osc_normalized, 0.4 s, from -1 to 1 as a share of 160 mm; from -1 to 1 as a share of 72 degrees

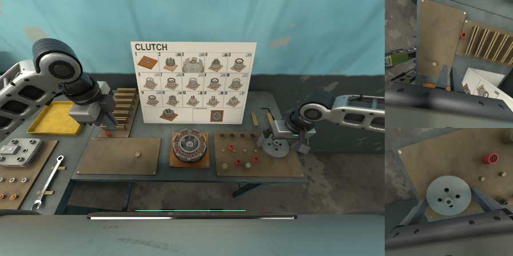R 346 -314 17, 0 0 -100, 2 100 0, 110. L 356 248 133, 1 0 -100, 100 -1 1, 8. Base. Head 0 57. Camera 110 0 494, 54 0 -84, 0 -100 0

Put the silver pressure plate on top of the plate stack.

[0.000, 0.000, 0.000, 0.000, 0.000, 0.000, -0.67, 0.000, 0.000, 0.000, 0.000, 0.000, 0.000, 0.83, 0.000, 0.000, 0.000, 0.000, 0.000]
